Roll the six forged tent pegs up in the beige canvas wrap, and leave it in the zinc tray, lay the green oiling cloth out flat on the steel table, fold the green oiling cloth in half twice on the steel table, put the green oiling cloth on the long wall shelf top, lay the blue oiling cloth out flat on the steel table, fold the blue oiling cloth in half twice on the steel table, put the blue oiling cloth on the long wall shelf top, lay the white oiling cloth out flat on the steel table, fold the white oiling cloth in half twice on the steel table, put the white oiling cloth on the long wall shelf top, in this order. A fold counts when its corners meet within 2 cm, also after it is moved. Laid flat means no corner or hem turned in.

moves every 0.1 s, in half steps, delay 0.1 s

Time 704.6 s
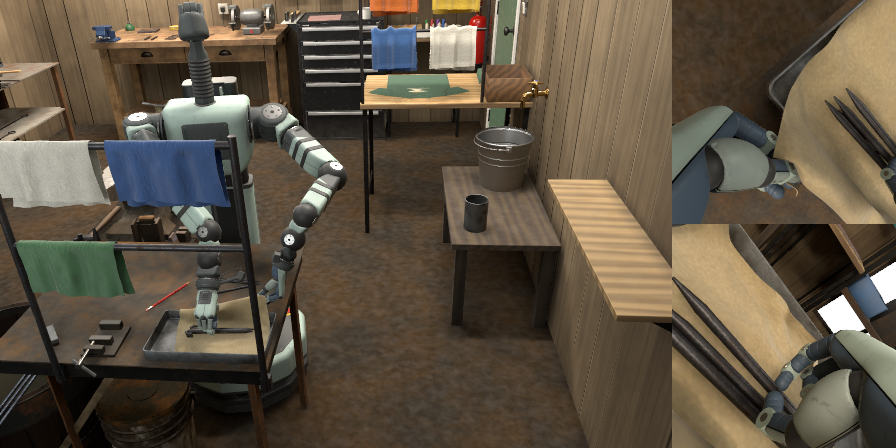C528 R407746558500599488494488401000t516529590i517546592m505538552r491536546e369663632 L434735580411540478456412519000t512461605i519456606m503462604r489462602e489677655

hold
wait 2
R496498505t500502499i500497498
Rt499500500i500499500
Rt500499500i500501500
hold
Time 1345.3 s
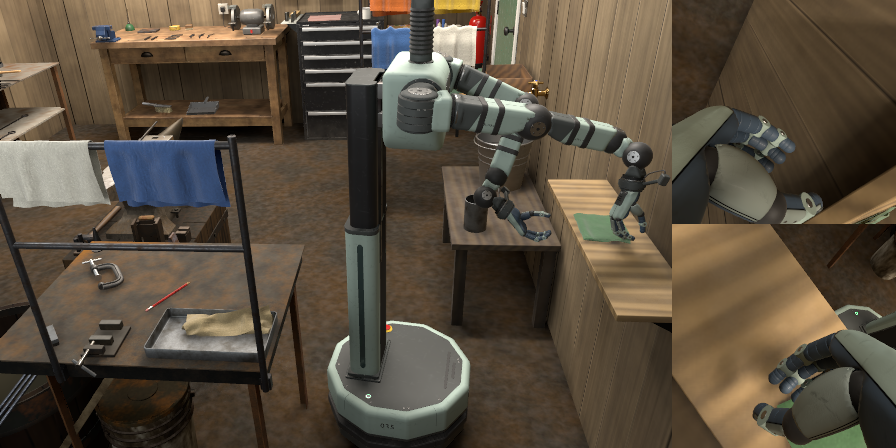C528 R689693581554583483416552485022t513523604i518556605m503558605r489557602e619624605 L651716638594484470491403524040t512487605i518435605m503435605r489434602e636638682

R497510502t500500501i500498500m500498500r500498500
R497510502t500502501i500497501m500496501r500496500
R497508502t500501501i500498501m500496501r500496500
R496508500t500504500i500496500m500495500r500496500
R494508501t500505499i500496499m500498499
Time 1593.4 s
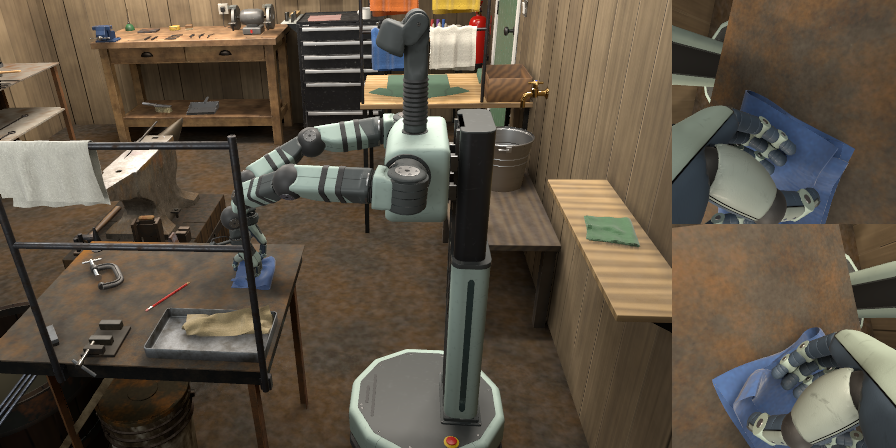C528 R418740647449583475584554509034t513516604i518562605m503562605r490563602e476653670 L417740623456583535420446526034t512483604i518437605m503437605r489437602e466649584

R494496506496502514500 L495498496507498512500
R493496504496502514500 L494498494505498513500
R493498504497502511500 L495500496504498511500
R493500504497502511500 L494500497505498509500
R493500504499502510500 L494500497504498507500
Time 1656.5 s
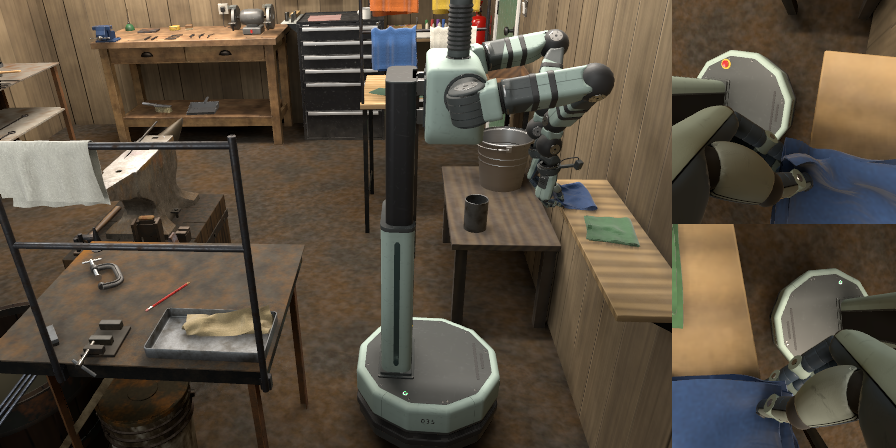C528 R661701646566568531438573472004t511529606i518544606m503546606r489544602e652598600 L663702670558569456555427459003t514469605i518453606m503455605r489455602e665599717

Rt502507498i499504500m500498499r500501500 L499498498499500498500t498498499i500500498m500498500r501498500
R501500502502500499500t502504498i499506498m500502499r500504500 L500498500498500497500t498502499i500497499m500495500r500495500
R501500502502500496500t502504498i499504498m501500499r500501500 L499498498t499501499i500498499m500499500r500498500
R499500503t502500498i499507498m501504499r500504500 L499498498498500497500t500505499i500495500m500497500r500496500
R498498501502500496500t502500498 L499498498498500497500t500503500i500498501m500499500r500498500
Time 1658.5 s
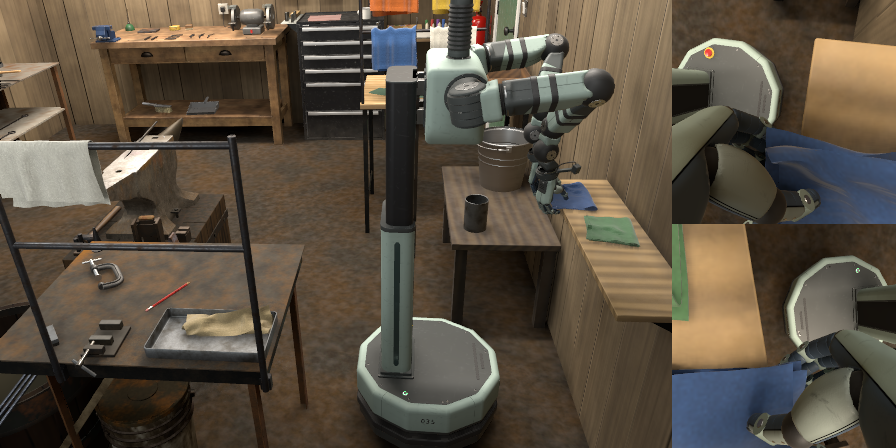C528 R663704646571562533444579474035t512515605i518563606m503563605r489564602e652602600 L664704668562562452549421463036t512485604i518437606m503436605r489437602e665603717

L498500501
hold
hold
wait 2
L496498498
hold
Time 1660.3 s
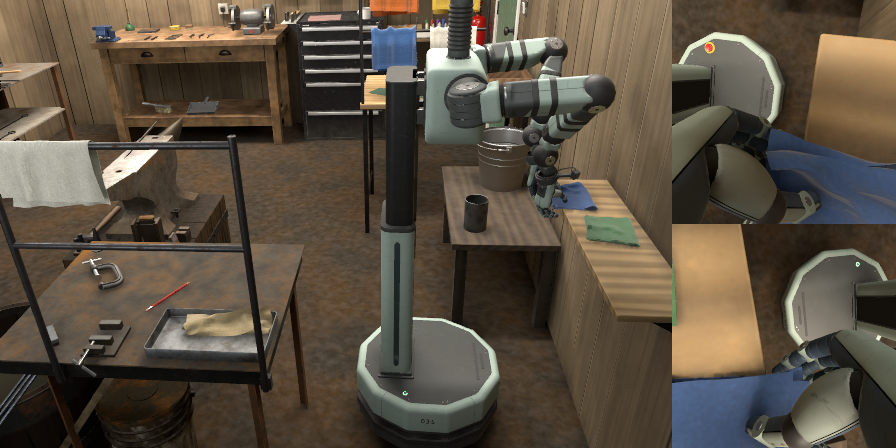C528 R662706646571560536444580478039t512513605i518564606m503564605r489565602e652604597 L664706669562561450550421466037t512486604i518436606m503436605r489436602e666606719

R499502498500498504500i500501500m500501500r500501500 L499502503501500506500t501501500m500499500r500499500
R502500499498498508500t501499500i500503500m500503500r500503500 L504500502504500507500t501502500i499497500m500497500r500497500
R505500497495500512500i500502500m500502500 L505500502506500510500t501501500i499498500m500498500r500498500
R506500499493500513500t501498499i500504500m500504500r500504500 L505498502509500511500t501503500i500496500m500496500r500496500
R508500498493500513500t502500499i500502500m500502500r500502500 L505498502509502511500t501501500i500498500m500498500r500498500
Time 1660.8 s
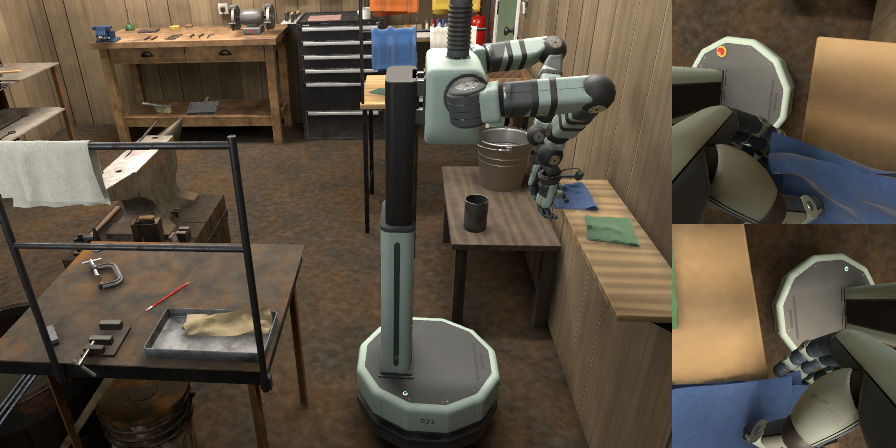C528 R663707646566567535437574476046t512509605i518567606m503568605r489568602e652603596 L664707669556568452557426463045t512490604i517433606m503433606r489432602e665604720

R505498497495498512500t502498500i500504500m500504500r500504500 L505498502508502509500t501503500i500496500m500496500r500496500
R504498495494498510500t502500500i500502500m500502500r500502500 L505498502508500509500t501501500i500498500m500498500r500498500
R504500495494500510500t502497500i500504500m500504500r500504500 L504500500507500508500t501504500i500496500m500496500r500496500
R505500497496500509500t502499500i500502500m500502500r500502500 L504500500505500509500t501502500i500498500m500498500r500498500
R503500498498500508500t502497501i500504500m500504500r500504500 L504500502505500509500t501505500i500496500m500496500r500496500
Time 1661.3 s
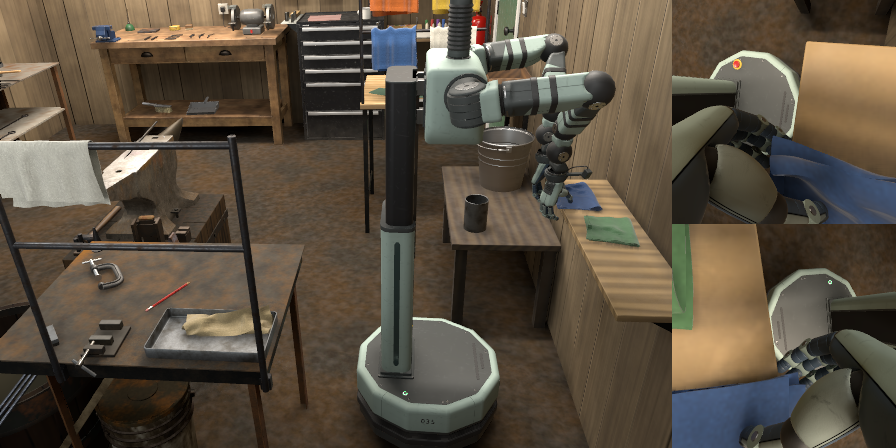C528 R664707645559574532431567472055t513505604i518572606m503572605r489572602e652602598 L666707670551574456562433458054t512495604i518428606m503428605r489428602e665603718

R503500498495500507500t501499501i500502500m500502500r500501500 L505500502506500506500t501503500i500498500m500498500r500498500
R505500497495500507500t501497501i500504500m500504500r500504500 L504500502506500506500t501505500i500496500m500495500r500495500
R505500497497500506500t501499500 L504500502504500507500t501503500m500497500r500497500
R502500496497500506500t501497500i500505500m500505500r500505500 L504500502504500507500t501505500i500495500m500495500r501495500
R502500496497500506500 L504500500505500504500t501503500i500497500m500497500r501498500
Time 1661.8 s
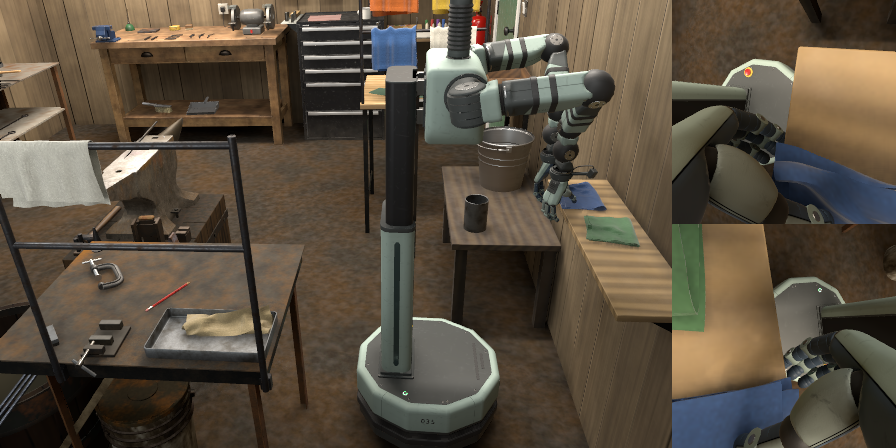C528 R666707644554579530427561470065t513499604i518577606m503577605r489577603e652602599 L667708670545579459566439455065t513501604i518424606m503423606r489423602e665602717

R505500497497500506500t501496500i500504500m500504500r500504500 L504500500505502504500t501504500i500496500m500496500r500496500
R505502497497498506500 L504500502505502504500
R503502498498498505500t501497500i500504500m500504500r500504500 L504500502503500505500t500504500i500496500m500496500r500495500
R503500498498500505500t500498500 L504500502503500505500r500497500
R504500495498500505500t500497500i500504500m500504500r500504500 L505500502503500505500t500504499i500496500m500496500r500496500
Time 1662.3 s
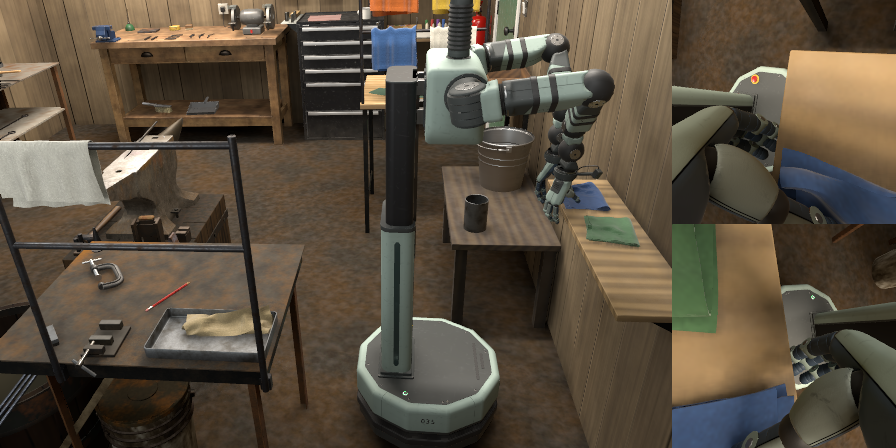C528 R667708643549582529424556468078t513492604i518583606m503582606r489583603e652602600 L669708671541583462568444453078t513508604i518417606m503418606r489417602e665602716

R504500495498500504500t500499500 L505500502t500501500
R504500495498500504500t500498499i500503499m500504500r500504499 L504500502504500502500t500503499i500496499m500496500r500496500
R503500498498500504500i500502500 L504500502504500502500t499499500i500499500m500498500r500498500
R502500499498500504500t501498499i500504499m500503500r500504500 L501498502502500503500t500501500i500498500m500497500r500497500
L498498501502500503500
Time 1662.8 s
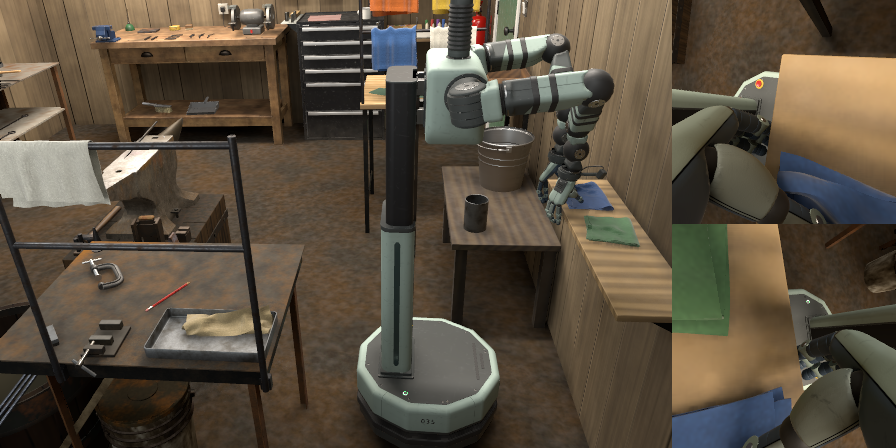C528 R668708642546585527422553467081t513489603i518587605m503588606r489588602e652602601 L670708671539585464570448451081t513510603i518413605m503413606r489412602e665602714

R497500499
Rt500501500
R497496499 L497496499t500499500i500498499
R497490499t500502500 L497490499
R497482499 L498482501
R498476501t500501501 L498478501
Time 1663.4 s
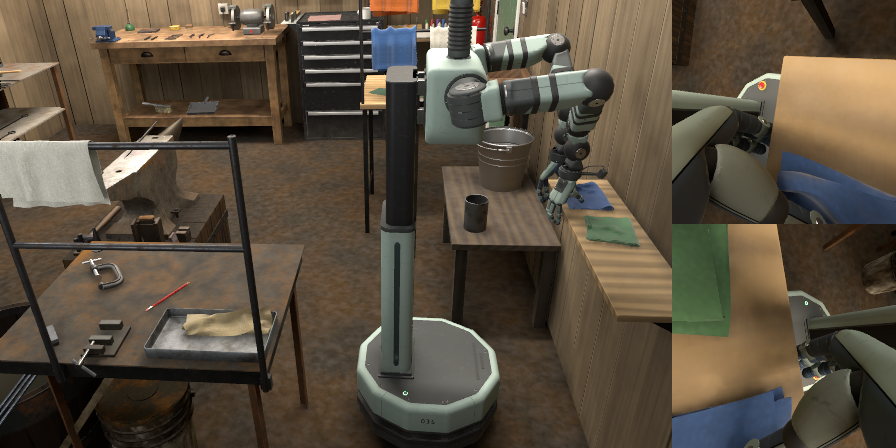C528 R668707642545585527421552467081t513489602i518588605m503589606r489590602e652600601 L670707671537586465570449450081t513510603i518415605m503411606r489410602e665601714

R498474501t501500501 L497474499
R496474500t500500501 L497474499e498490508
R496480500 L497478499
R497488499 L497488499
R500494500 L497494499
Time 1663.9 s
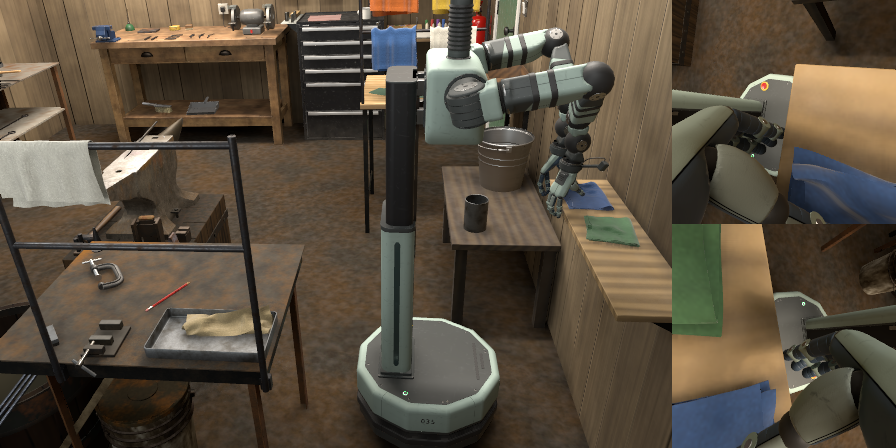C528 R668701642545585527421552467081t513489603i518588605m503589606r489590602e651597600 L670701672538586465570449451081t513510603i518415605m503411606r489410602e665598716

hold
hold
R497498499
hold
hold
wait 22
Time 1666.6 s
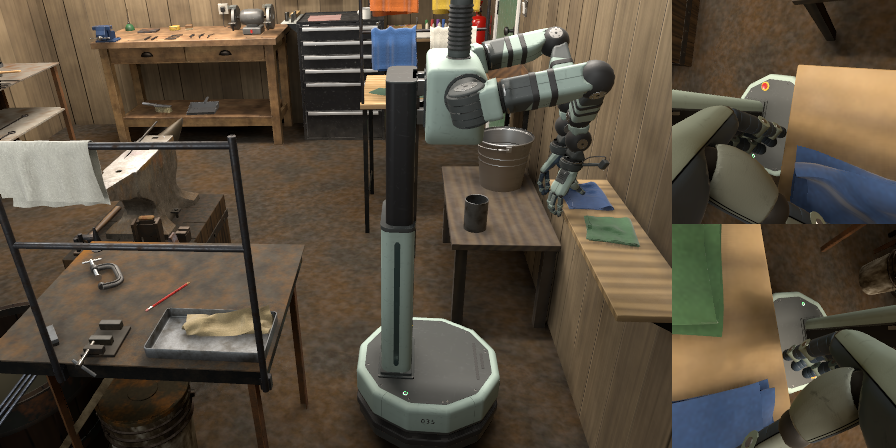C528 R668701642545585527421552467081t513490603i518588605m503589606r489590602e651596600 L670701671538586465570449450081t513510603i518413605m503411606r489410602e664597716

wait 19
R497492499 L498492501
R496484500 L498482501t500499501i500499500m501501500r500501500
R496468500 L496468500t500500501i500498499m501499499r500499500
R494454501t500502500i500499500m501499499r500498500 L493456499499500498500t500499501i499500500m500501500r500501500
R489444501502500496500 L489446501497500495500i500501500
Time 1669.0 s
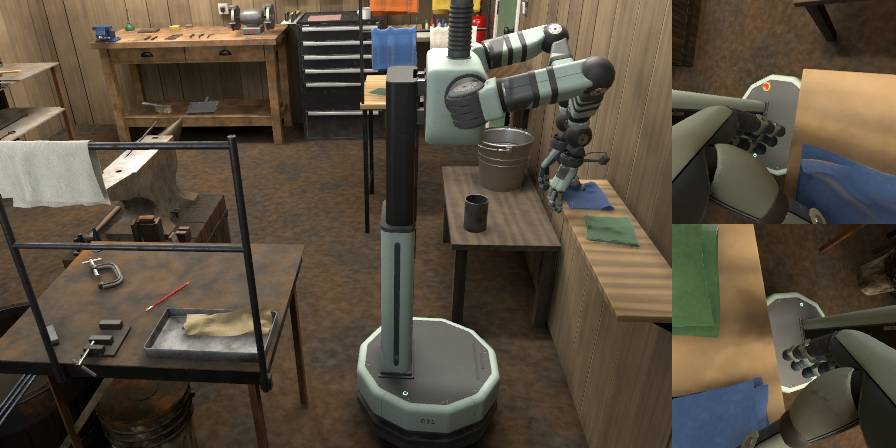C528 R668696642545585527421552467081t513490603i518588605m503589606r489590602e650594599 L670696672538586465570449450081t513510603i518412604m504411605r489410602e664595717

R486440499505500493500t500503501i500499500m500499500 L486440503495500491500t500497501i500504501m500502500
R478440494507500487500t500504501i500499499m500496500r500496500 L480438509491498489500i500504501r500504500
R473442490507502484500t500506502m500497501r500494500 L475442512489498485500t500492502i500506501m500504500r500507500
R471450489507502484500t499500500i500504499m500499500r501500500 L474450515489498485500t500498500i500502500m500501500r500500499
R472458491506502485500t500502500i500502499m500497500r500499500 L474458515490500487500t500496500i500503500m500504500r500501500
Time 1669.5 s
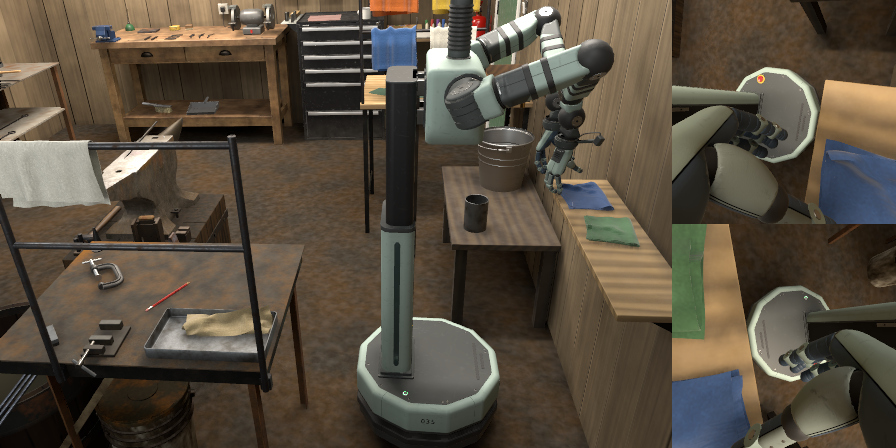C528 R662679641555578531428563471075t513496605i518582606m503585605r489584603e643580590 L665679674547578459564437456075t513504605i517418606m503415605r489416602e658582728

R477470492504500491500t500502500i500501499m500496500r500497500 L481470511493500492500t499500500i500499500m500501500r500503500
R485482494502500495500t500503500i500498499m500496500 L488482507497500495500t500489502i500506501m500504500
Rt500503500i499500500m500499500 L493490504t500499500i500501500m500502500r500502500
Rt500512501i500495501m500497500 Lt500495500i500502500m500502500
Rt500499500i500499500m500499500 Lt501485500i500507500m500505500
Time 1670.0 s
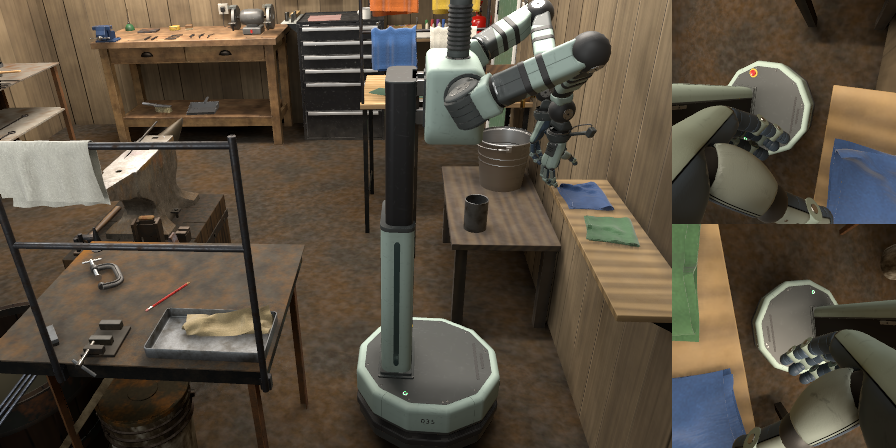C528 R660675640559574532431567472068t513501605i517581606m504581605r489582602e641577587 L662675676551574456561433458067t513499606i517421606m503418605r489419602e656578732

Rt500507500i500495500m500497500 Lt500504499i500498499m500501500
R496498500t500495499i500501499m500501500 Lt500507499
L497500499
Lt500504499 B499500498
B495502492
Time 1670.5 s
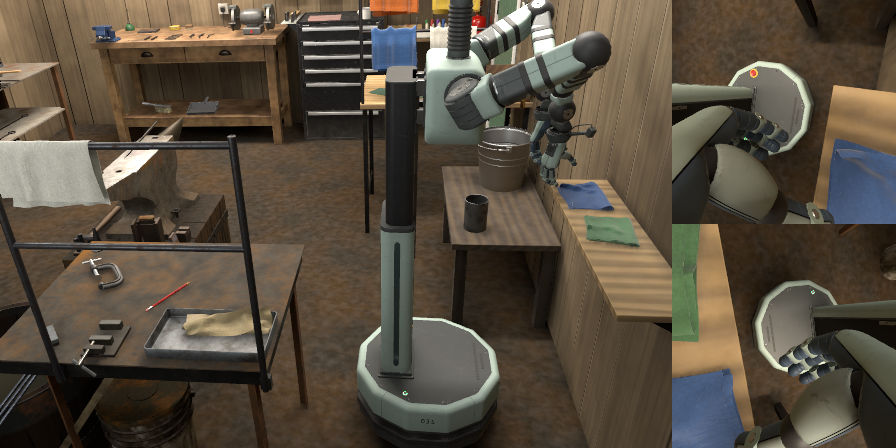C528 R659675640559574532431567472068t513499605i517580605m504581605r489582602e640577587 L662675676551574456561433458069t513501605i517419605m503420605r489419602e656578732

R497498499502500499500 B490504482
R496498500 B485506473
B480507465
B475509457
B471511448
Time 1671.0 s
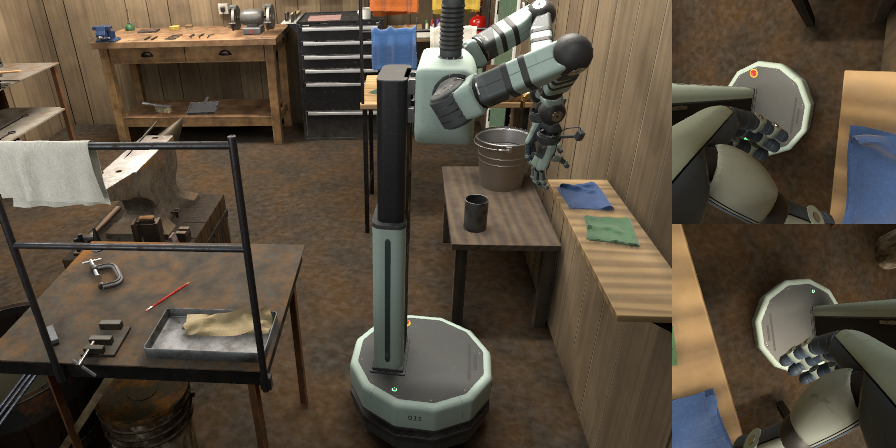C528 R650675635562574527429567479069t513499605i517580605m504581605r489582602e629577584 L656675671546574452557433452070t513502604i517419605m503420605r489419602e655578728

B468513441
B465515435
B461516430
B459517426
B457518422
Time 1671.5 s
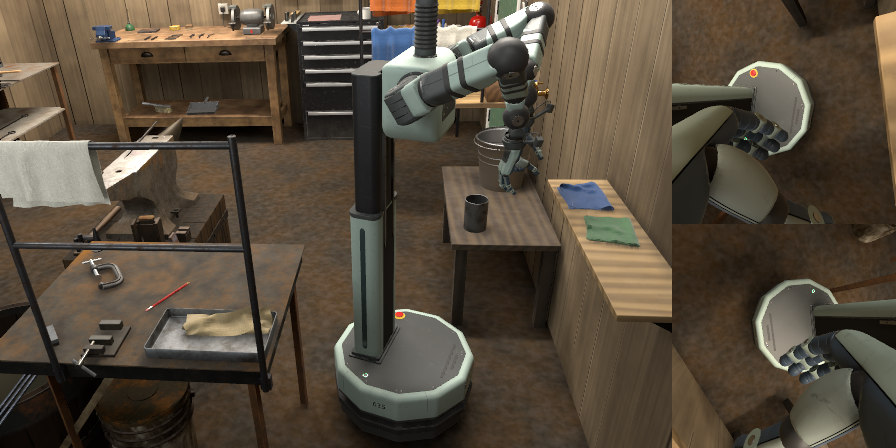C528 R624675627566574512426567496069t513499605i517580605m504581605r489582602e593577583 L638675661534574442545433440070t513502604i517419605m503420605r489419602e651578717

B455519419
L499500503498500501500 B454520417
B454520417
L500498504 B455520418
B456519419
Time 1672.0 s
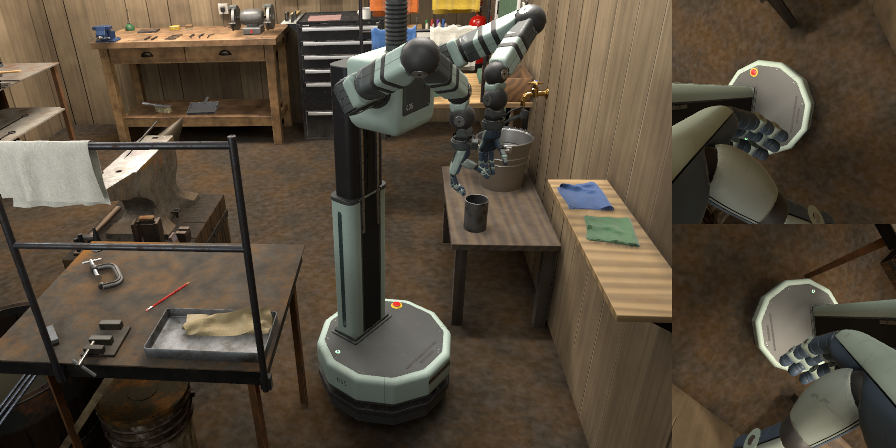C528 R585675628567574489429567521069t513499605i517580605m504581605r489582602e537577598 L609675655512574434523433429070t513502604i517419605m503420605r489419602e639579703

B458518422
B459517426
B461516430
B465514436
B469513443
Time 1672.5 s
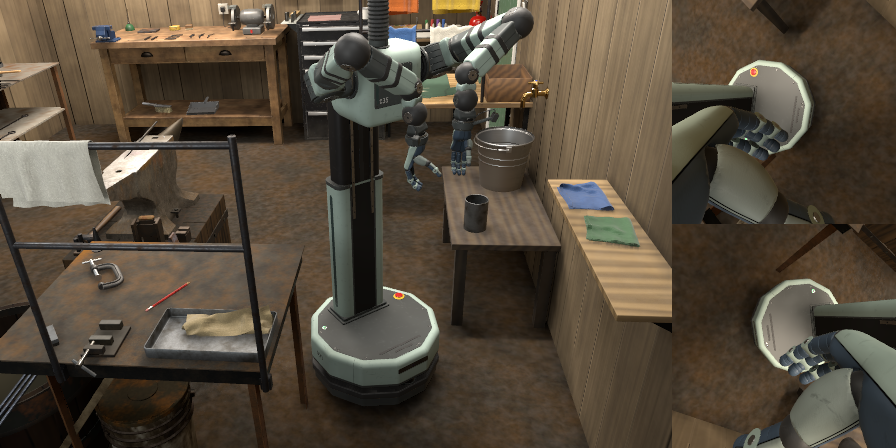C528 R555675638561574472437567539069t513499605i517580605m504581605r489582602e501577621 L586675657494574433503433426070t513502604i517419605m503420605r489419602e628579695

B472511450
B476509458
B481507467
B486505475
B491503484
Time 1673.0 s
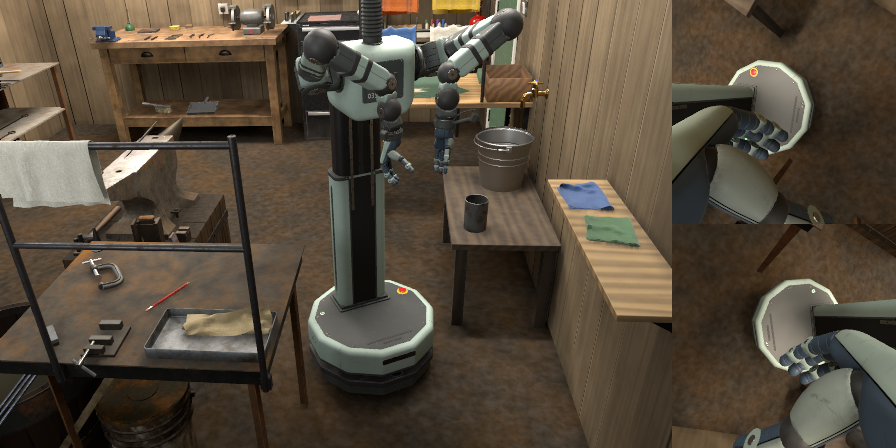C528 R541675646557574463443567548069t513499605i517580605m504581605r489582602e486577636 L574675661485574434493433426070t513502604i517419605m503420605r489419602e622579693

B496501492
B498496495
B495488491
B490477483
B485468475
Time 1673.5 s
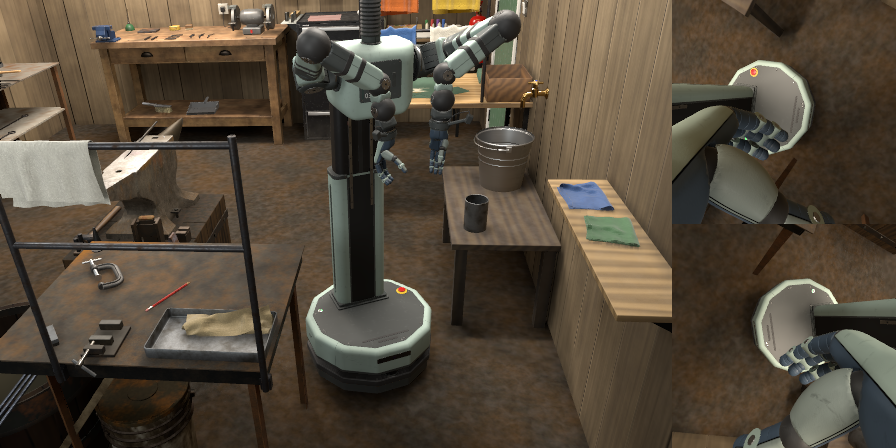C528 R533675646554574461445567550069t513499605i517580605m504581605r489582602e475577641 L567675659481574435490433426070t513502604i517419605m503420605r489419602e614579690

B480459468
B477452463
B474447458
B472443455
B470440452
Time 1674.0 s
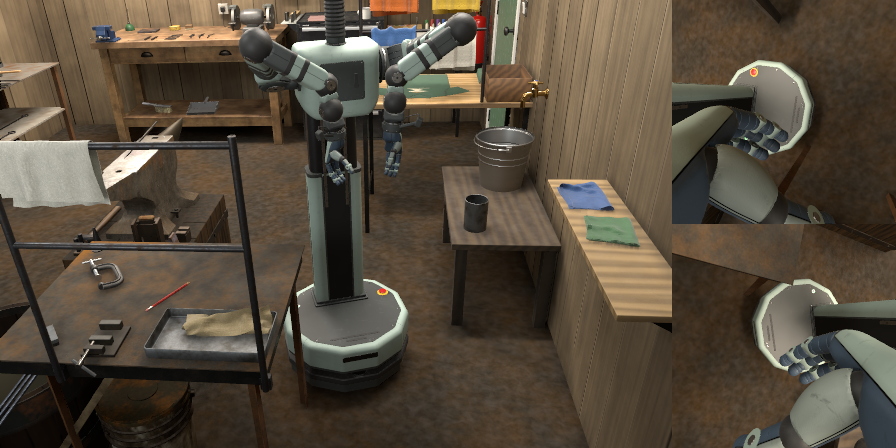C528 R490675649549574453453567558069t513499605i517580605m504581605r489582602e433577652 L525675658473574439479433429070t513502604i517419605m503420605r489419602e577579681

B470439451
B470440452
B471442454
B473445457
B476450460
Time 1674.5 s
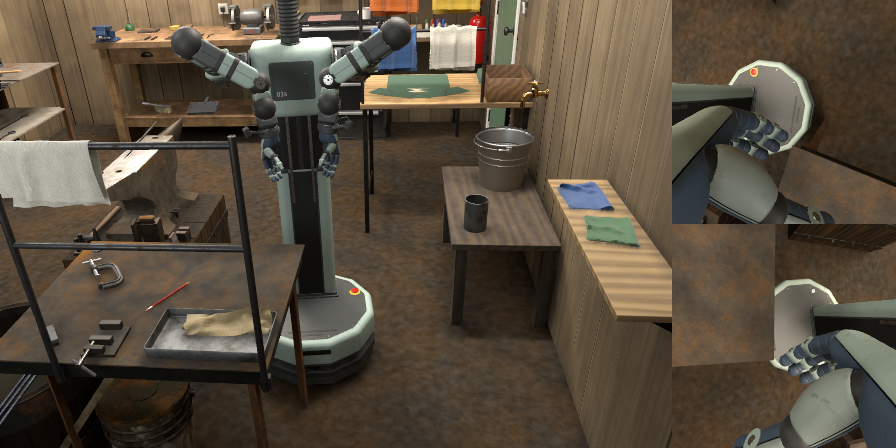C528 R439675661540574446464567565069t513499605i517580605m504581605r489582602e385577673 L475674664463574444466433434070t513502604i517419605m503420605r489419602e531579677

B479457465
B483465472
B488473479
B493483487
B497493494
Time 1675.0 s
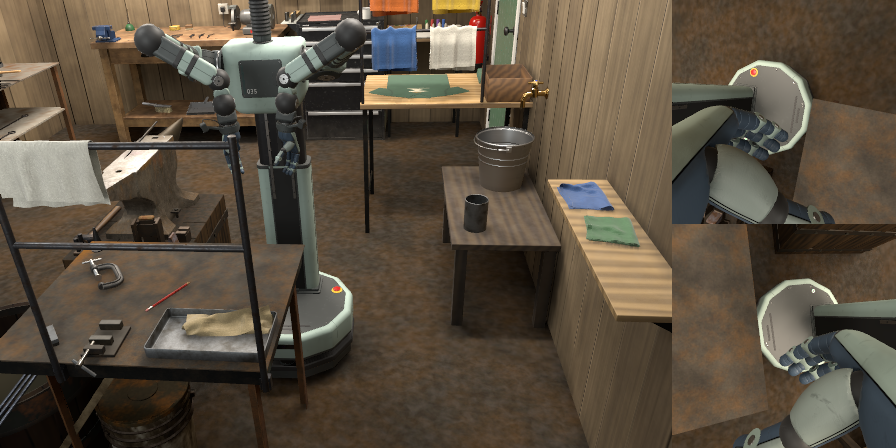C528 R413675671535574442470567568069t513499605i517580605m504581605r489582602e362577687 L450674670458574448460433437070t513502604i517419605m503420605r489419602e508579678

B504495498
B513491497
B524482493
B533474490
B541468488
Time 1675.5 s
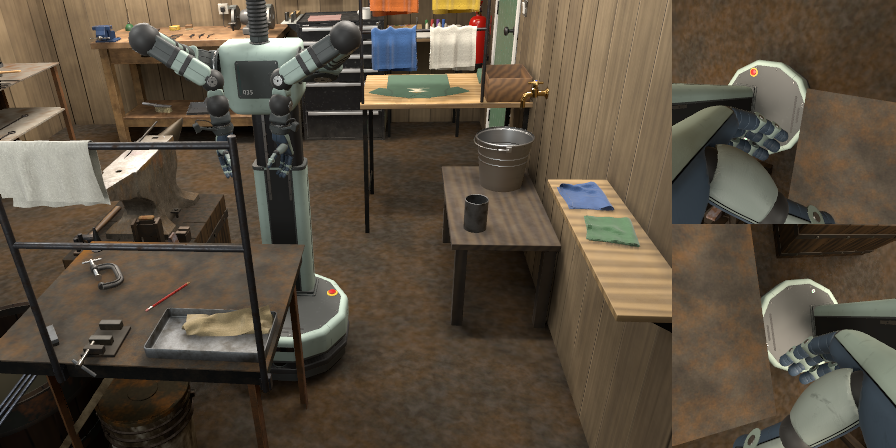C528 R408674666533574441471567568069t513499605i517580605m504581605r489582602e354577685 L444674664456574449460433438070t513502604i517419605m503420605r489419602e501579673

B546464487
B549461486
B550460485
B549461485
B546464486
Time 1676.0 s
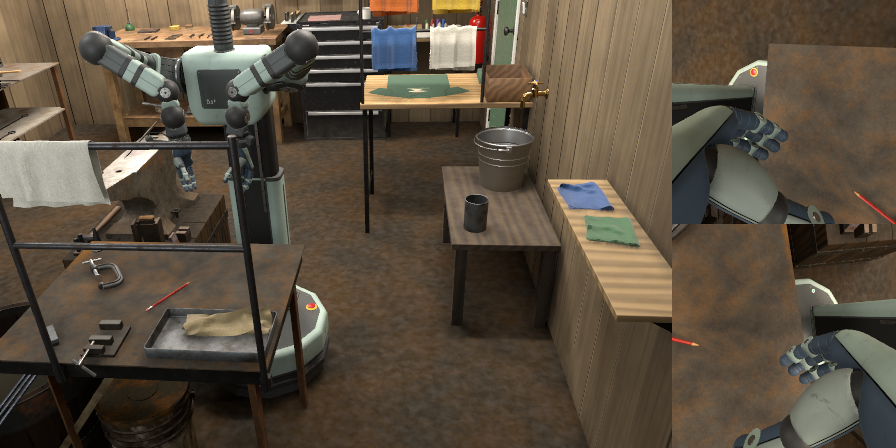C528 R375675641530574440475567570069t513499605i517580605m504581605r489582602e323577663 L411675637454574451456433440070t513502604i517419605m503420605r489419602e468579642

B541468488
B534474490
B526480493
B515488495
B506495498
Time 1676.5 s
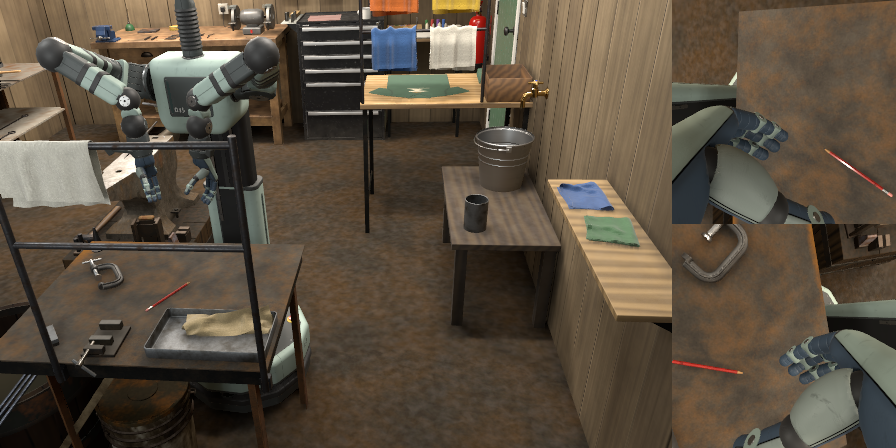C528 R356675628528574439478567571069t513499605i517580605m504581605r489582602e307577652 L392675623452574453454433441070t513502604i517419605m503420605r489419602e451578627

hold
hold
hold
hold
hold
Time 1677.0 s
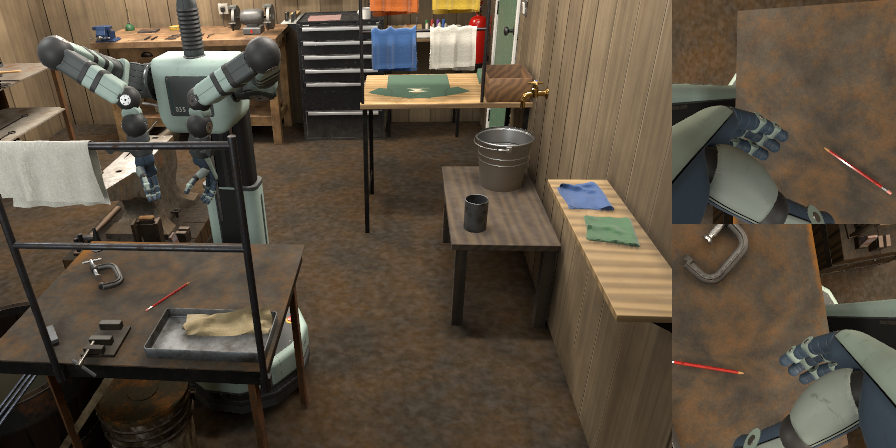C528 R357674629528574439478567571069t513499605i517580605m504581605r489582602e305577651 L393674624452574453454433442070t513502604i517419605m503420605r489419602e450579625

hold
hold
hold
hold
R500500500498498497500i500499500r500499500 L498500501499502503500t500498500i500502500r500501500
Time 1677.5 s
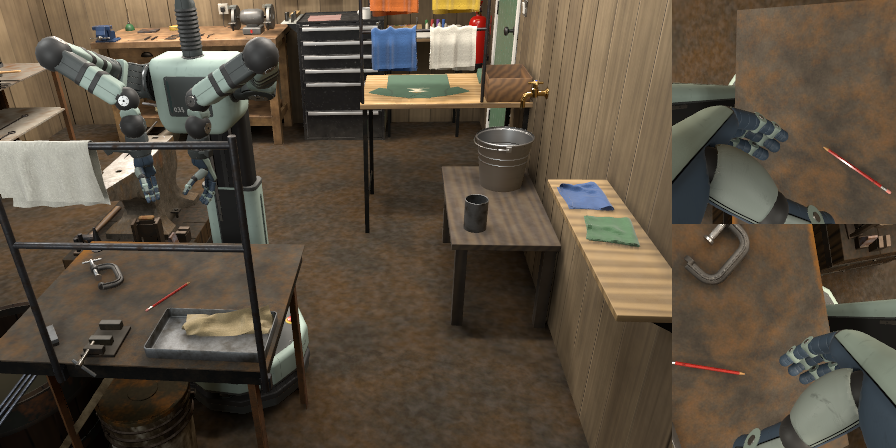C528 R357675629528574439478567571069t513499605i517580605m504581605r489582602e305577651 L393675623452574453454433442070t513502604i517419605m503420605r489419602e449579625

R497500499494496494500t500501500i500498500m500498500 L497500499497504506500i500503500m500502500r500502500
R495498496491492489500t500502500i500499500m500499500r500496500 L495498496495508512500t500499500i500502500m500501500r500505500
R496496493488488484500t500507501i500496501m500498500r500493500 L493496495492512518500t500493501i500505501m500503500r500507500
R496492489485484481500t500501500i500498500r500500499 L490494490489516522500t500499500i500503500m500501500r500501500
R496490484483482478500t500502500i500495500m500495500r500499500 L486494487489518525500t500496500i500505500m500504500r500502500
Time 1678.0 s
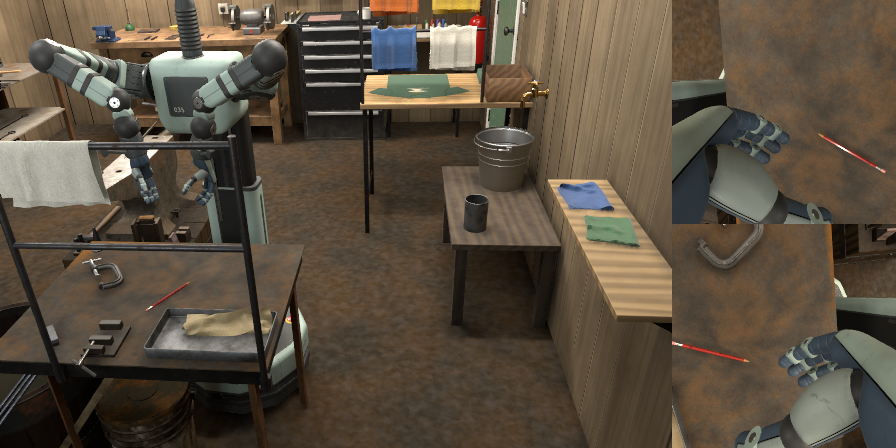C528 R356674627539566436480574564063t513502605i517577606m504579605r489576602e299579654 L391674622441566454458426448062t513497605i517424605m504422605r489424602e455580626

R494488478481482474500t500504499i500493500m500493500r500497500 L484492484488520527500t500495500i500504500m500507500r500504500
R494486473479482475500t500508500i500491500m500490500r500492500 L480488481488520527500t500491500i500505500m500510500r500507500
R496484472476484477500t500509500i500496500m500495500r500490500 L478486478485518527500t500492500i500505500m500505500r500505500
R499480470474486478500t500504500i500496500m500495500r500495500 L476484474481514527500t500498500i500505500m500505500r500505500
R505476465473488481500t500503500m500496500r500496500 L474480471478512526500t500497500i500504500m500504500r500504500
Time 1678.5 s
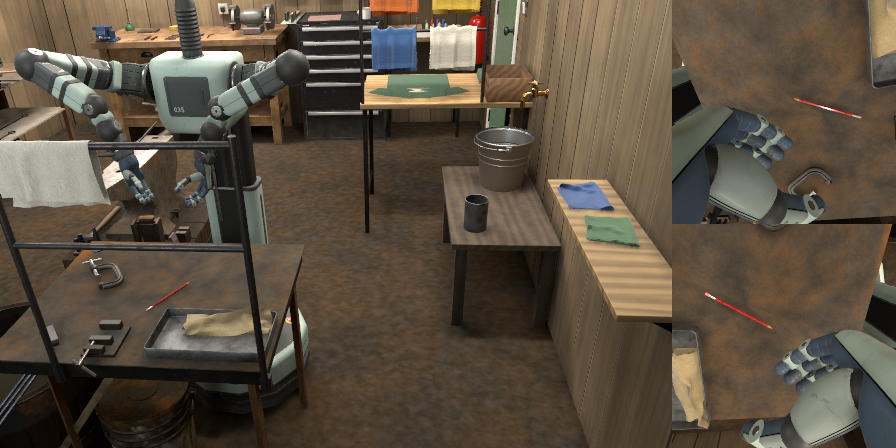C528 R356670620561542433488588545046t513510605i517568606m504570605r489569602e282586663 L385671616420544459470412464046t513489605i517431605m504431605r490430602e468588628

R509472458470490483500t500503500i500497500m500498500 L472476470478510526500t500495499i500503500m500503500
R510470453470492483500t500513498i500492499m500496499 L471472466478510526500t500500499i500501500r500501500
R507468452470492483500t500501500i500499500m500499500 L471470461477508524500t500498500i500502500m500501500r500501500
R501466453468496484500 L474470462473506522500t500501500i501500500
R494464453465500487500 L476468461472502520500
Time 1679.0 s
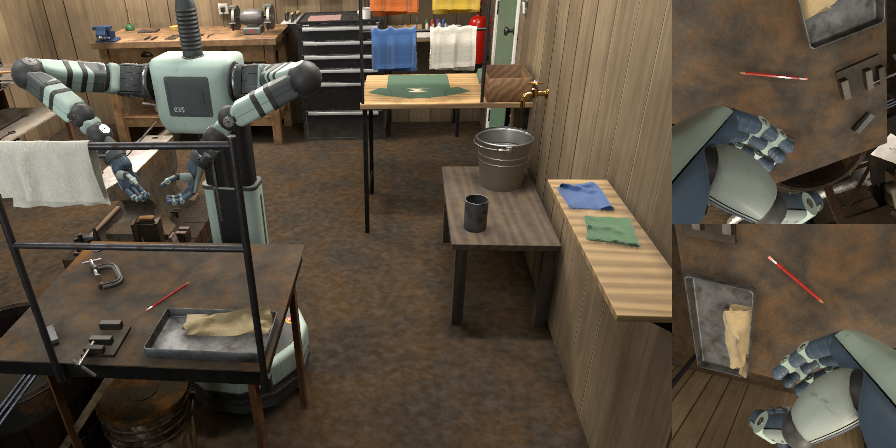C528 R358661607572513432500598519035t513517604i517563605m504565605r489566602e275594668 L377663606410515460490402486040t513486604i517435605m504434605r490434602e476595629

R490464453465502490500 L477466460472500520500
R489462451465504490500 L481464458471498521500
R486464451466506492500 L484464456470496519500
R485464449465508495500 L488466454470494517500i499500500
R481466451466512496500 L491466457471492514500e500530496
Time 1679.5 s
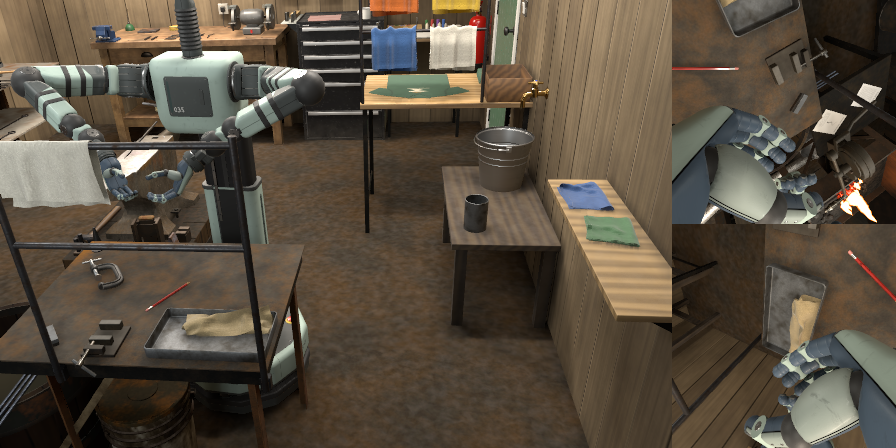C528 R354650592569483429508598484040t513513605i517565606m504566605r489566602e271601670 L371652593410485458509402515040t513487604i518434605m504435605r490434602e477603629

R476468454468516500500 L494466457470488512500
R470468455469518502500 L495468455469484511500
R466470457470520503500 L495468455471484510500
R464476461471520505500 L496472456472484507500
R462480462472522507500 L499474457473480506500
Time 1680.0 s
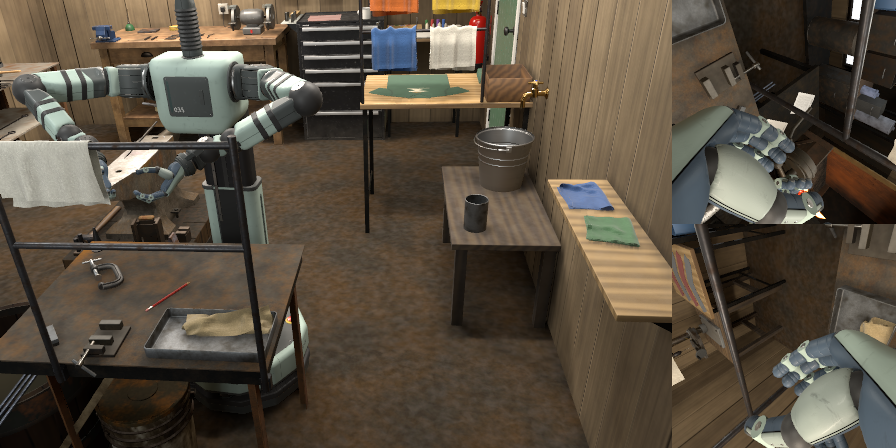C528 R345641579558463427501590456040t513513605i517565606m504566605r489566602e271606669 L370643580419465454514410542040t513487604i517434605m504435605r490434602e475609626

R461482464476526507500 L503478461477478504500
R461482467478528510500 L506478462478476501500
R460486470479528512500 L506480462477476499500
R464490472481528511500e514526480 L504486466477476499500
R471496477484530512500 L499492470481474499500
